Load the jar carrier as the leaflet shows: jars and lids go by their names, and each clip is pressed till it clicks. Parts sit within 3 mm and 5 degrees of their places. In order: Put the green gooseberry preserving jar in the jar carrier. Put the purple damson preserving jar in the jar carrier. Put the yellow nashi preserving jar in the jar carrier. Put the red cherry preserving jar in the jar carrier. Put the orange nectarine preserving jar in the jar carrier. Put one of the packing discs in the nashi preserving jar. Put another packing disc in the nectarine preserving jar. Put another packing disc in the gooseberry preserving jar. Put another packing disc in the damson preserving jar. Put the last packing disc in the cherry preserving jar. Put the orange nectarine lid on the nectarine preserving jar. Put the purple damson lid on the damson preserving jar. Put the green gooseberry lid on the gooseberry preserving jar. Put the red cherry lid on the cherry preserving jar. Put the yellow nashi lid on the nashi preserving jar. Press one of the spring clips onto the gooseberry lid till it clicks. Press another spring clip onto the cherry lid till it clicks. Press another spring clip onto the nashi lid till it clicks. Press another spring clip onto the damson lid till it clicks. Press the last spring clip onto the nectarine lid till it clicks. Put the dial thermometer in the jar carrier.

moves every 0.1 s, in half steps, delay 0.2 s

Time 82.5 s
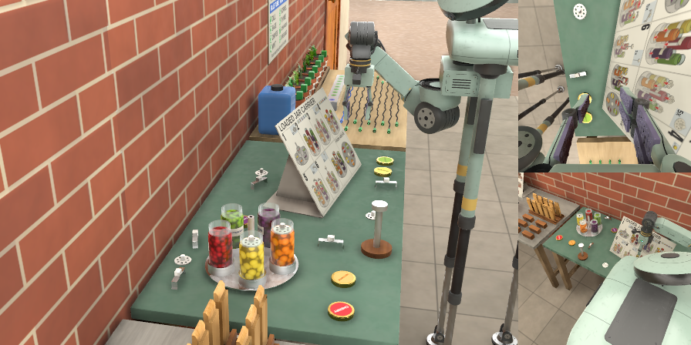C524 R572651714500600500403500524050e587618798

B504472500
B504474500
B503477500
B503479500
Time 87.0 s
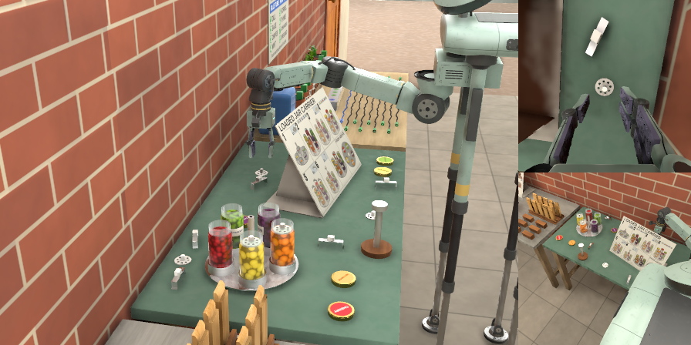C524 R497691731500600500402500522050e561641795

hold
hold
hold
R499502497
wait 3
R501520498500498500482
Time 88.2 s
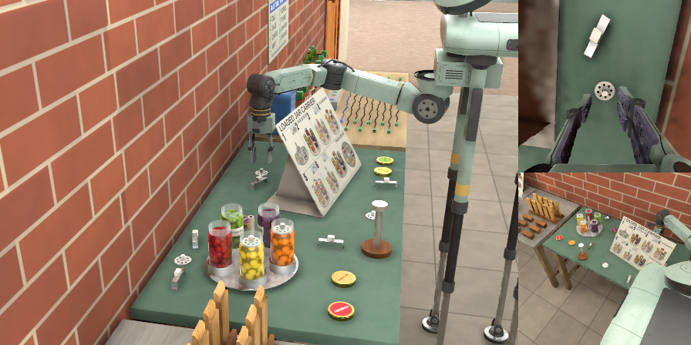C524 R497697730500600500402500521038e560643795

R500526500
R500512500
hold
hold
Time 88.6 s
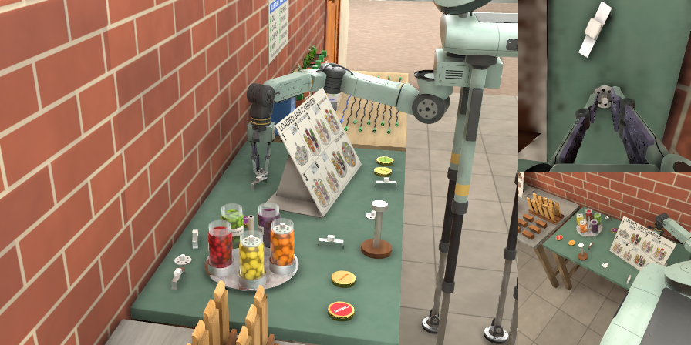C524 R497704730500600500402500521022e560647796

R500500500500500500478
hold
hold
hold
hold
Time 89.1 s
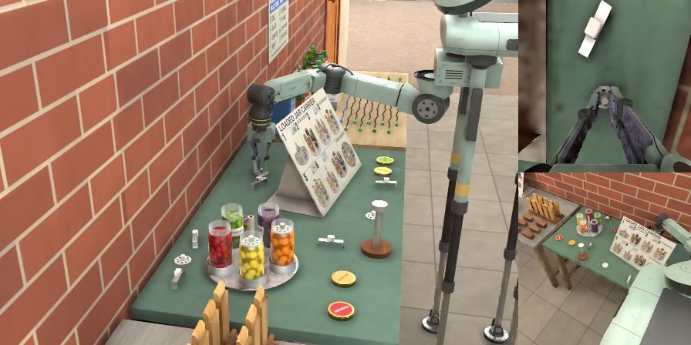C524 R497704730500600500402500521014e560647796

hold
hold
hold
R499478502
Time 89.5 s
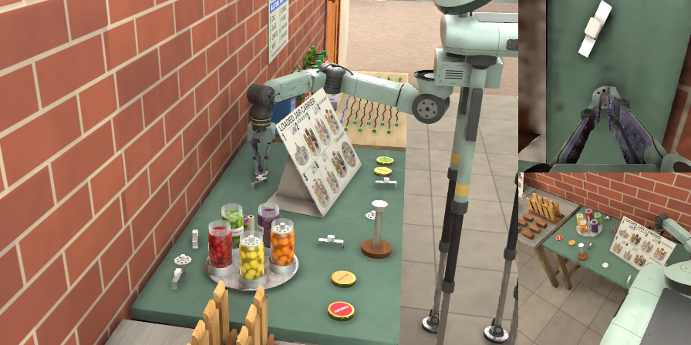C524 R497704730500600500402500521010e560647796

R499456504
R499432515500502500500
R499424527
R497414541
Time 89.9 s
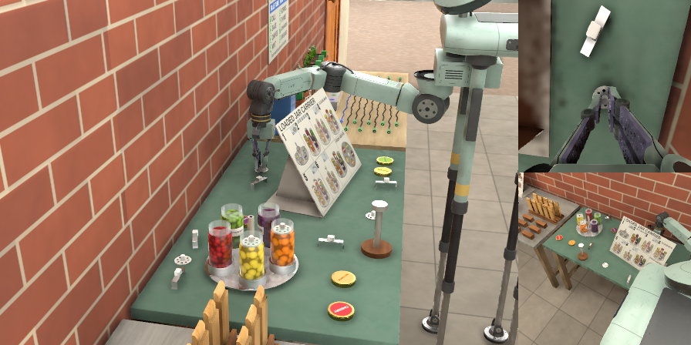C524 R497698731500600500402500521010e560643796

R498416550501502498500
R498416556
R498418558500502500500
R496418558500502500500
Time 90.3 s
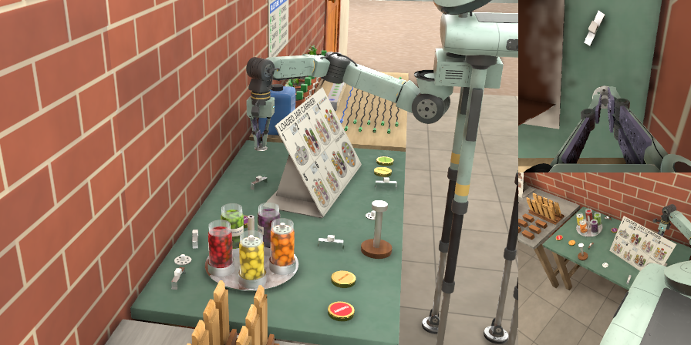C524 R497682739500600500403500522010e563637798

R496422558
R496426556503502499500
R497432554502502501500
R498444544
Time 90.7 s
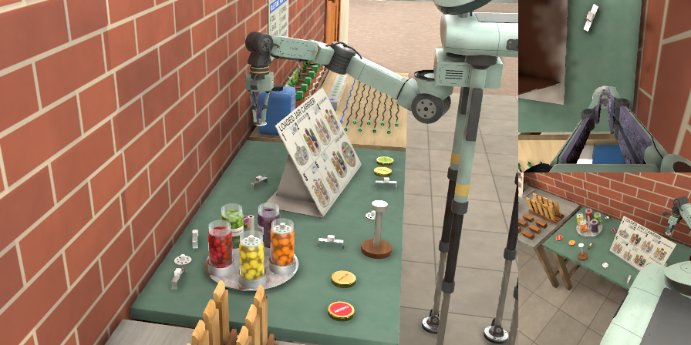C524 R496662753500600499403500524010e568627801

R498458533500502500500
R499478516
hold
hold
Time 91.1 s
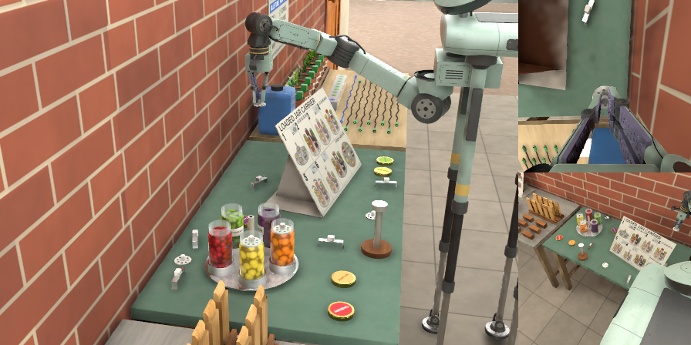C524 R496652761500600500403500525010e570623801

hold
B500501500
B500502500
B499505500
B499508500
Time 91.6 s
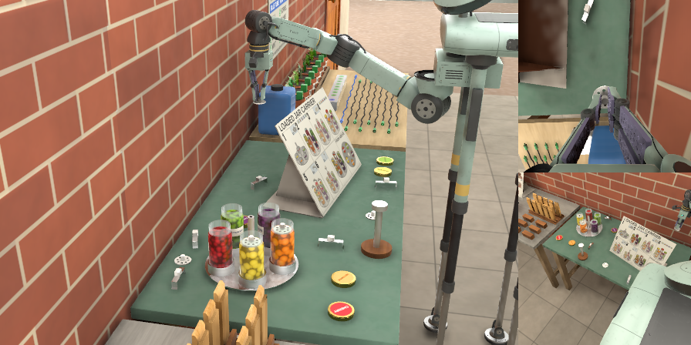C524 R495651761500600500403500525010e570623800

B499510500
B499512500
B498515500
B498518500
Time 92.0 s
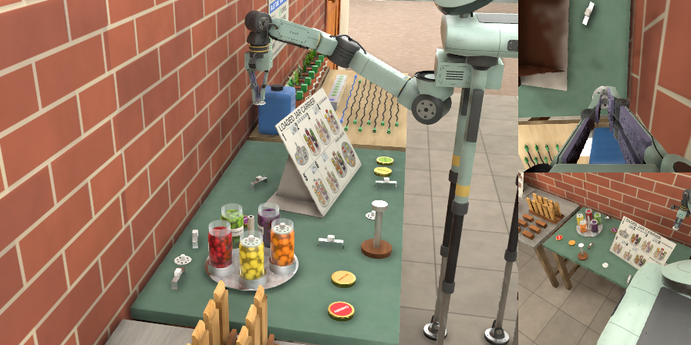C524 R495651758500600500403500525010e569623796

B498520500
B498522500
B497524500
B497527500
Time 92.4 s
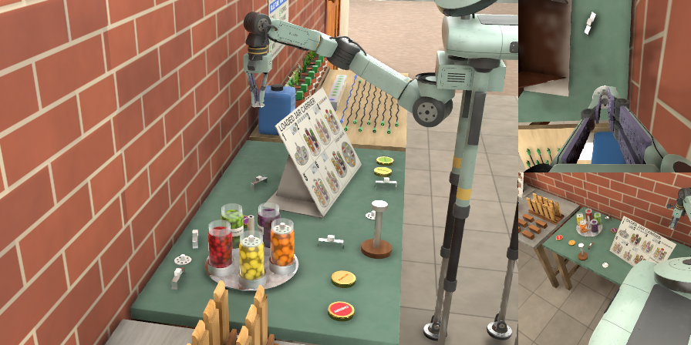C524 R494651751500600500403500525010e569623790

B496529500
B496530500
B496533500
B497535500
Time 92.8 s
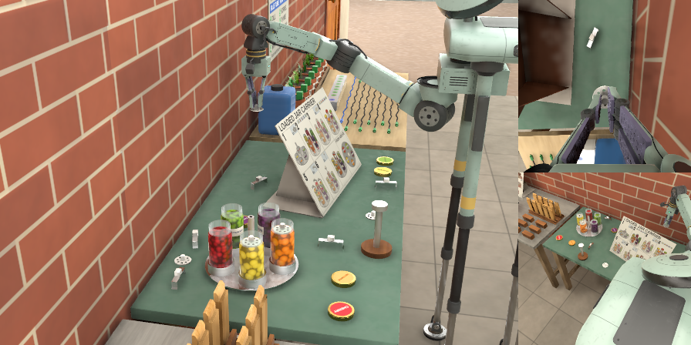C524 R493651738500600500403500525010e568623776

B496537500
B496538500
B495539500
B495540500
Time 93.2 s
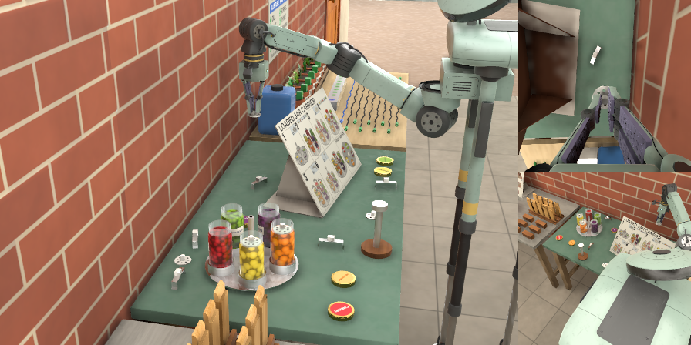C524 R492651723500600500403500525010e566623760

B495541501
B496543500
B496544500
B495544500
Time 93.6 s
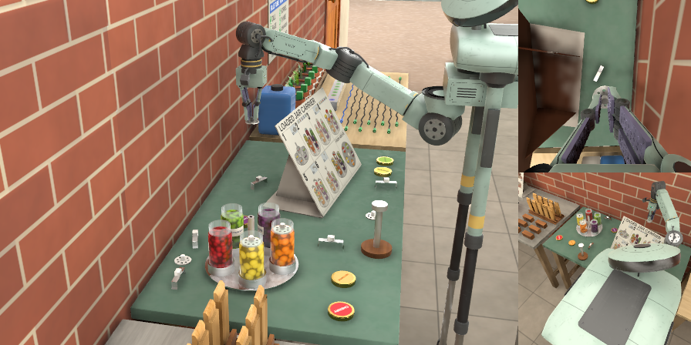C524 R490651708500600500403500525010e565623747

B494546500
B495546500
B495546500
B495546500
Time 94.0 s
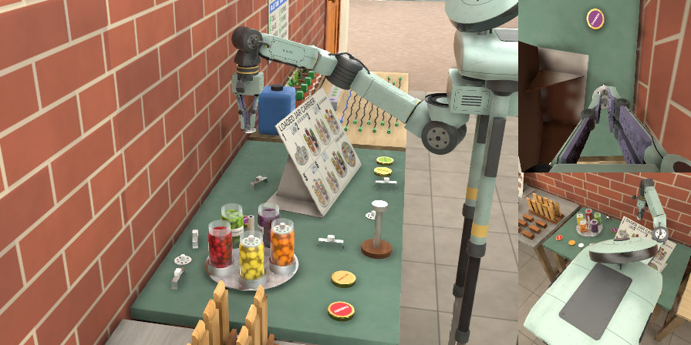C524 R488651689500600500403500525010e563623728

B495546500
B495547500
B494547501
B494547501
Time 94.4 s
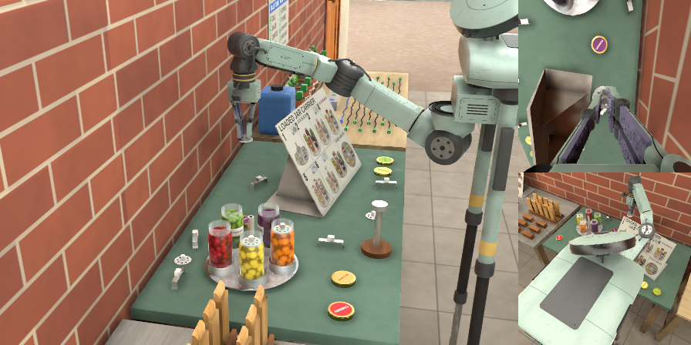C524 R486651669500600500403500525010e560623708

B495546500
B495545500
B495545500
B495543500
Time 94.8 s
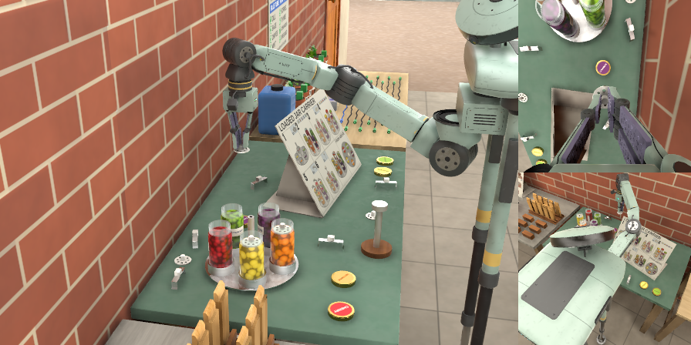C524 R484651648500600500403500525010e558623688

B496542500
B496541500
B496540500
B495538500
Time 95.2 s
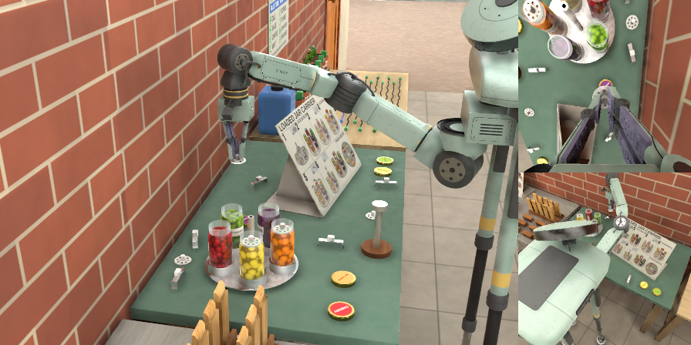C524 R482651629500600500403500525010e557623669

B495536500
B496536500
B497534500
B497533500
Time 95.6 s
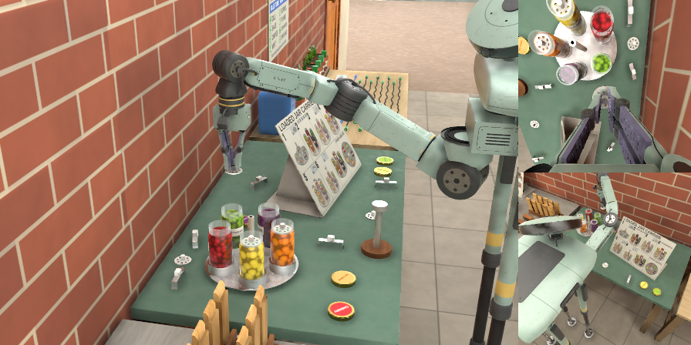C524 R481651613500600500403500525010e555623652

B496531500
B496527500
B497525500
B498524500
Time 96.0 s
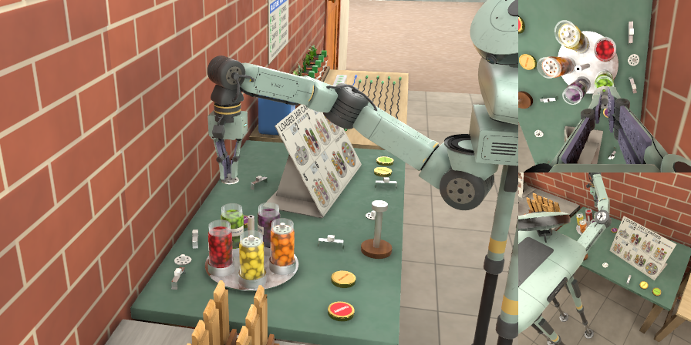C524 R479651598500600500403500525010e553623638

B498522500
B498519500
B498517500
B498514500
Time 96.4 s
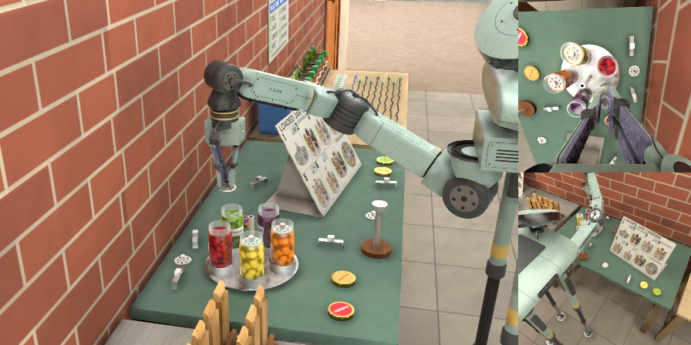C524 R478651588500600500403500525010e552623628

B498512500
B499509500
B500507500
B500504500
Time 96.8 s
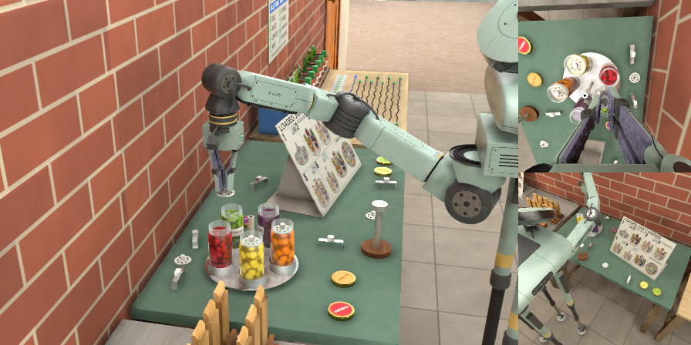C524 R477651581500600500403500525010e552623620

hold
hold
hold
hold
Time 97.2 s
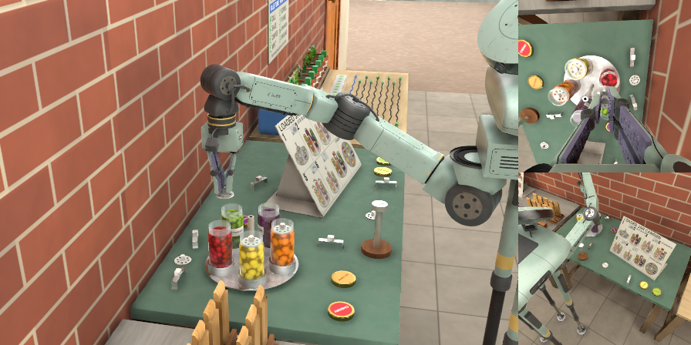C524 R477651580500600500403500525010e552623619

hold
hold
R505494516
R510494535
R510508554500502500500
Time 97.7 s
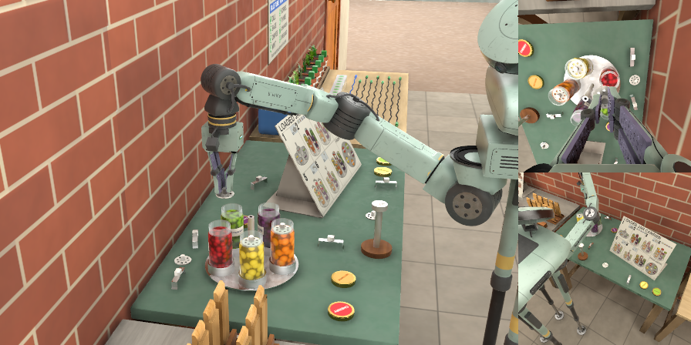C524 R477651580500600500403500525010e552623620

R507528568
R505542569
R504544558
R503538543500502500500
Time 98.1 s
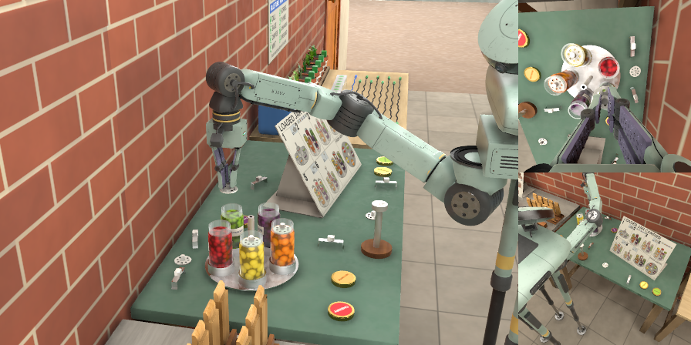C524 R479653591500600500403500526010e555624627

R502528532
R501516517
R500506506
hold
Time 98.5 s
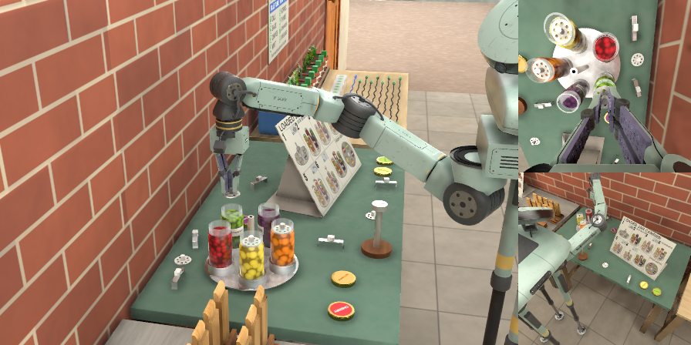C524 R480661601500600500404500527010e558628635

hold
hold
R500500500
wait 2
R500514500
R501526498
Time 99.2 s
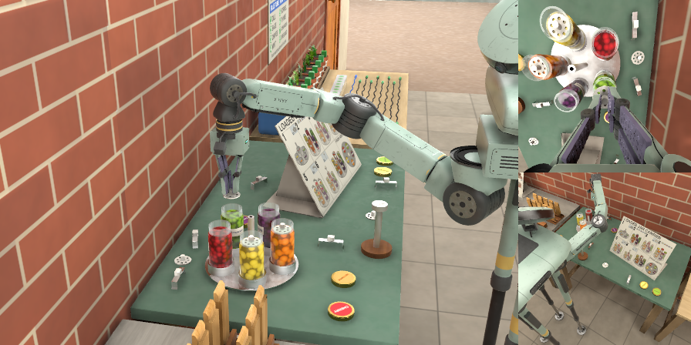C524 R480662601500600500404500527010e559629636

R501532498
R501530498
R500530500
R500528500
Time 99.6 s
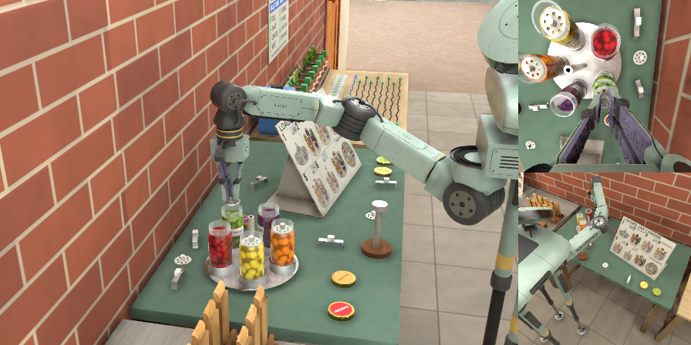C524 R480667601500600500404500527010e559631637

R500522500
R500516500
R499510502
hold
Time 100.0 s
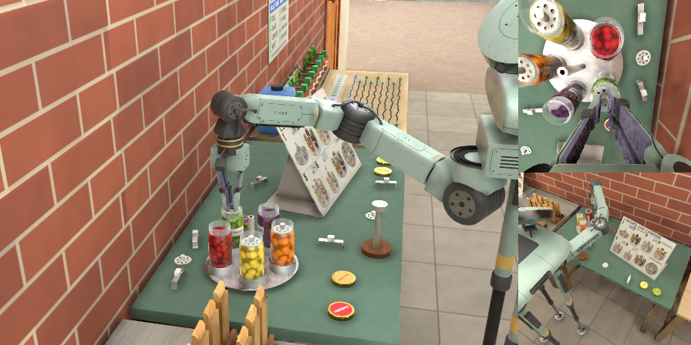C524 R480672601500600500404500527010e559633639

hold
hold
R501500498500500500510
hold
R500500500
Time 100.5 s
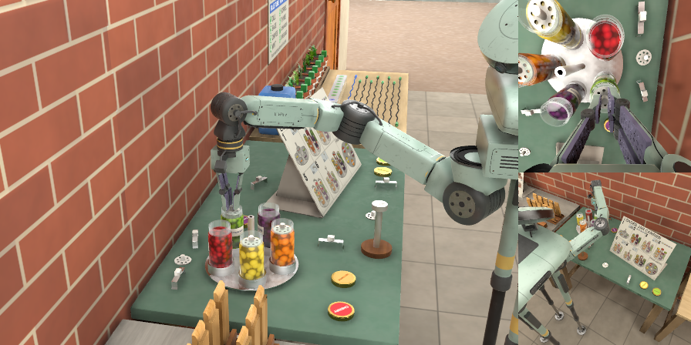C524 R480673601500600500404500527010e559634639

hold
hold
R500500500
R504488501
R511466506
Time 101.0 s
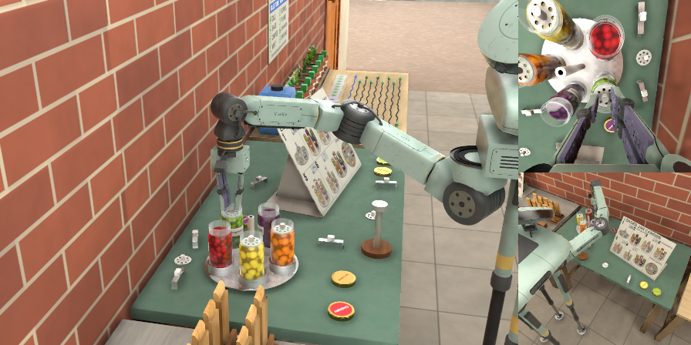C524 R480673601500600500404500527020e559634639

R532456517500502500530
R561460531503504499500
R587472543503504499500
R597490551501506498500
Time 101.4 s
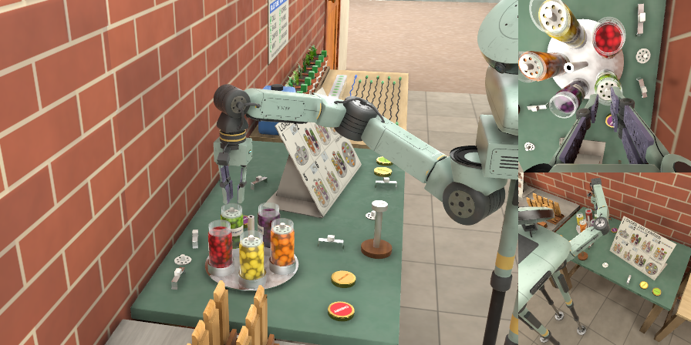C524 R483668603500600500404500527020e562631640

R597506551501506498500
R599518550501506498500
R601526550501506496500
R598532549501506496500
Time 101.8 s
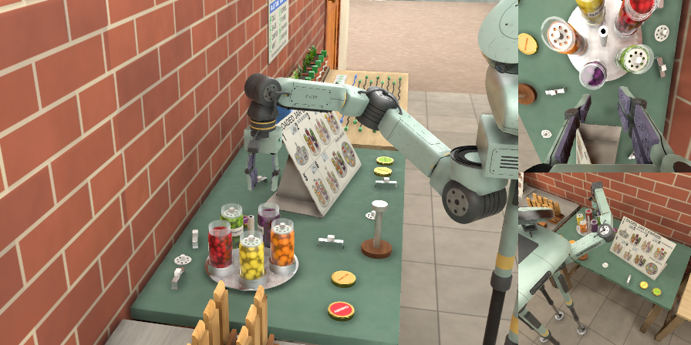C524 R502665613500600502405499531049e578629654

R596538548501506496500
R596538548501506496500
R598540549501506498500e612498524
R596540546501506498500e616496517
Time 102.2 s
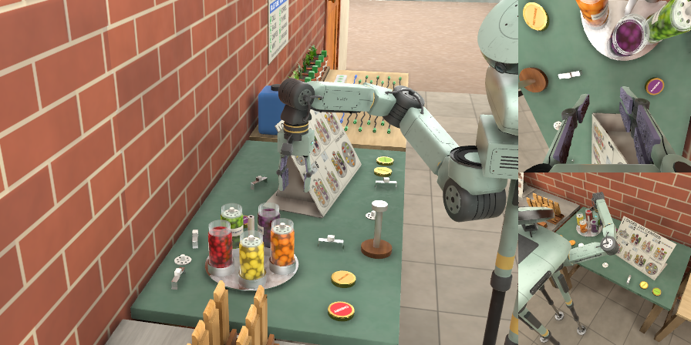C524 R523671623500600503406499535050e599633665

R598538547501506496500e611514513
R596538548501506496500
R593536550501506498500e615512496
R596534548503506499500e621498483
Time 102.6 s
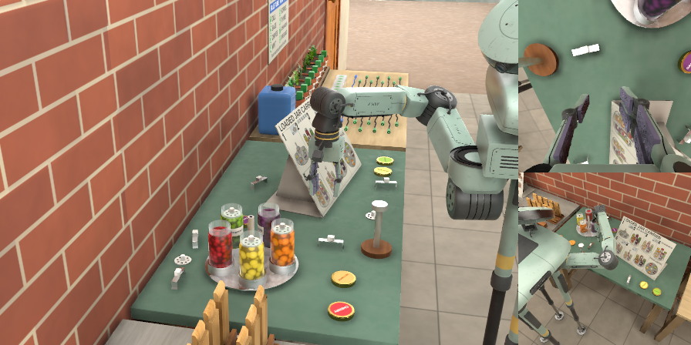C524 R547681635502600504408500540050e629636671

R598532549503506499500e621508477
R594530548501504498500
R577524540501504498500
R560518530501504498500
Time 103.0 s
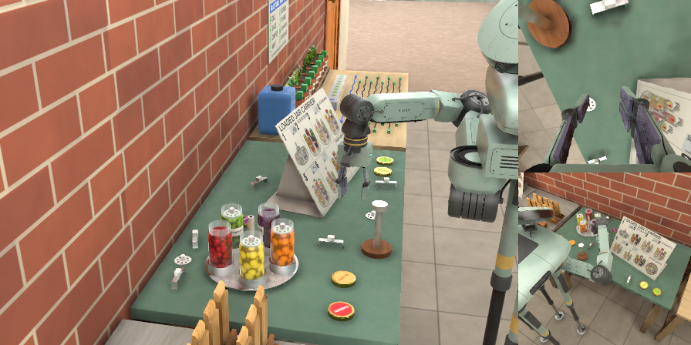C524 R567688645502600506410499544050e655639666

R538510519
R520506511
R507502504
hold
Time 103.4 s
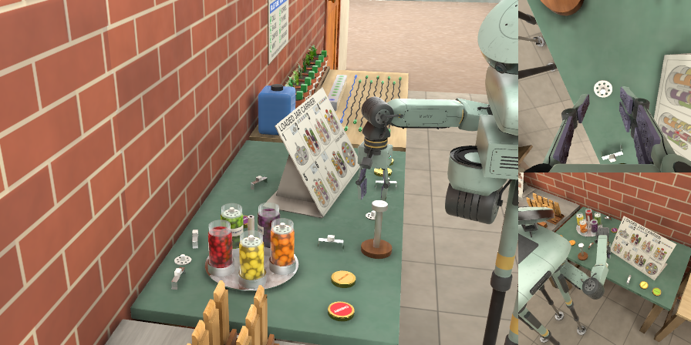C524 R578691651502600506411500545050e665643663

hold
hold
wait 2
R499520502502502501482
R499542502502502501472
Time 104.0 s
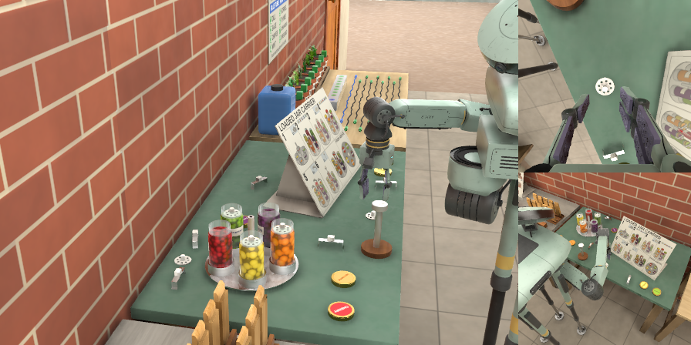C524 R579691651503600506411500545050e665643663

R500548500500500500500
R500544500
R500534500
R500524500
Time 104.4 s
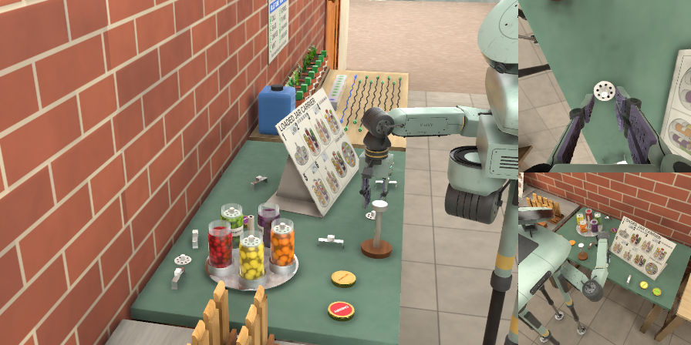C524 R579700652503600506411500546030e666646663

R500512500
hold
hold
R500500500500500500478
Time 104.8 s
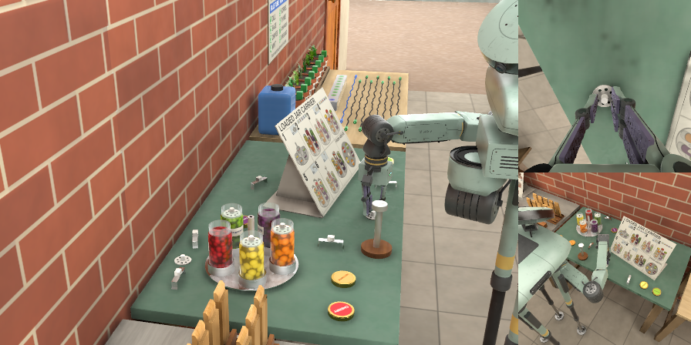C524 R579704652503600506411500546022e666649664

hold
hold
hold
hold
hold
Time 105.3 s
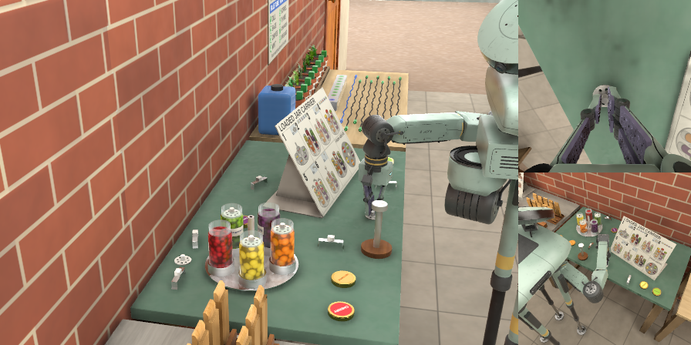C524 R579704652503600506411500546010e666649664

hold
hold
hold
hold
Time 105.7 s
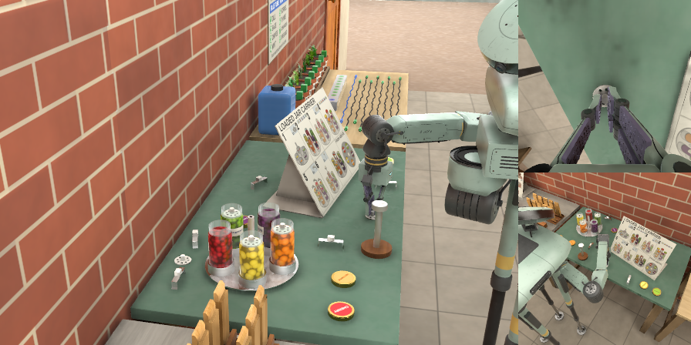C524 R579704652503600506411500546009e666649664

R497476497
R490454492
R469440479
R446438465498502499500
R430440456
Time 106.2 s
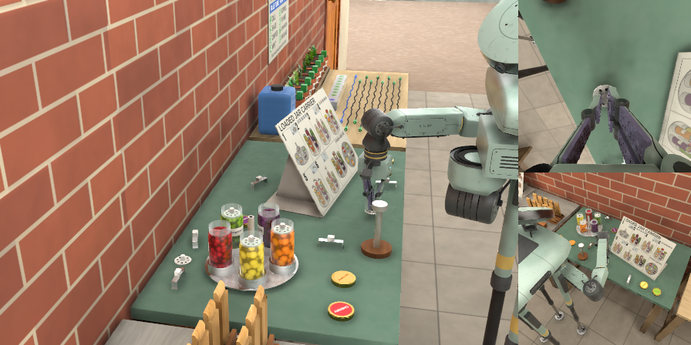C524 R576696650503600506411499546009e662644664

R421444451497502501500
R418448448
R419454446497502503500
R417454445
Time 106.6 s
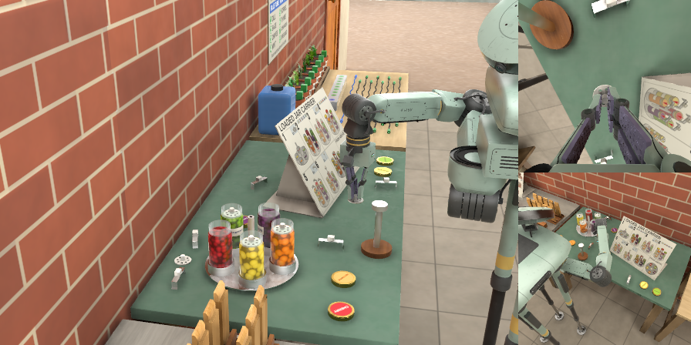C524 R560684640503600505412500547009e642634668

R417456445
R415458445497502501500
R415462445497502503500
R415464445e397496485
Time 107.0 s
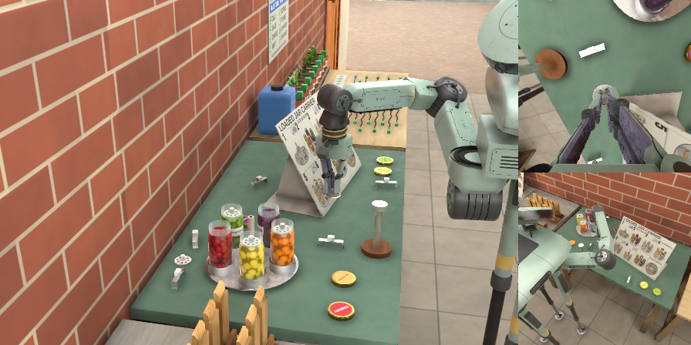C524 R544675629503600504412500548009e626627667

R415466445497502503500e397504481
R411470443e401494469
R413474446499502502500
R416476447499502504500
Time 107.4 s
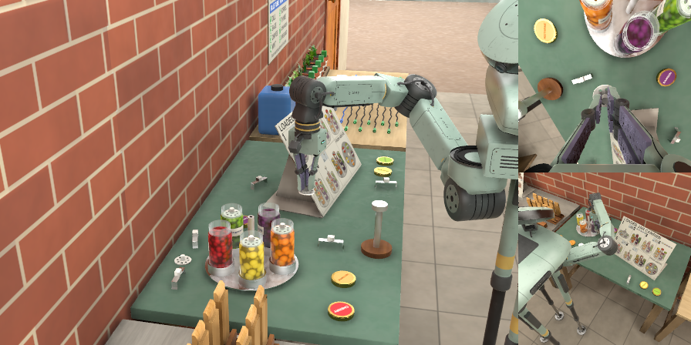C524 R523666615502600501413501549009e598623661

R419482450
R435490462
R454496474499500502500
R475498487
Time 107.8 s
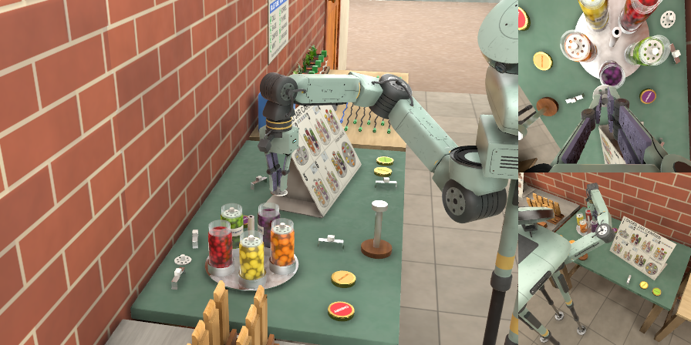C524 R508663605501600500414501550009e584621653

R489500496
R496500499
hold
hold
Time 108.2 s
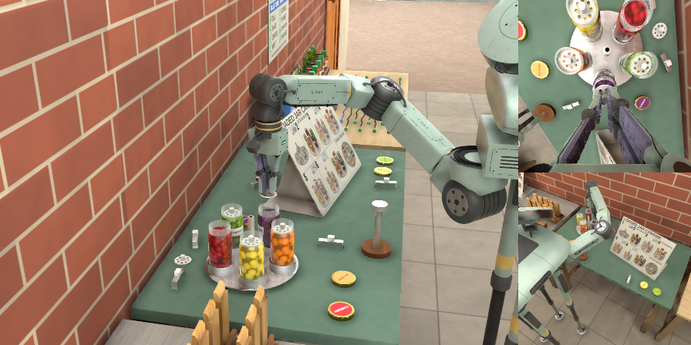C524 R503662603500600500414500550009e578621649

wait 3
R502514501
R502526501
R501532503
R500530500
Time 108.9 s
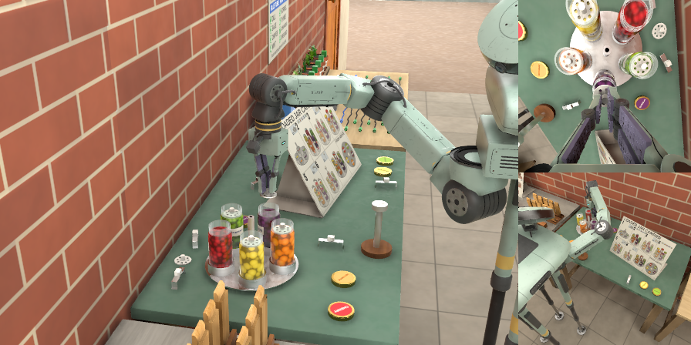C524 R503664603500600500414500550009e578622650

R500528500
R500526500
R500522500
R500516500
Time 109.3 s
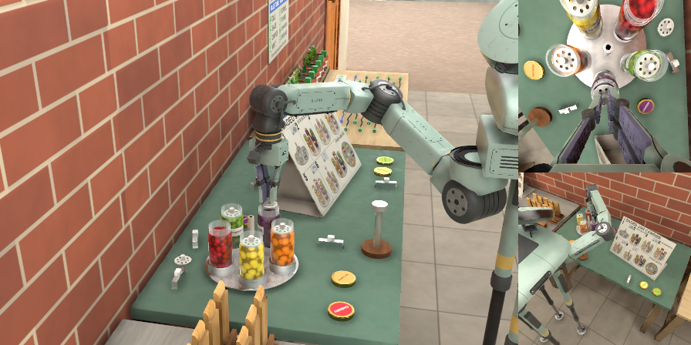C524 R503670603500600500414500550009e578624651

R500510500
hold
hold
hold
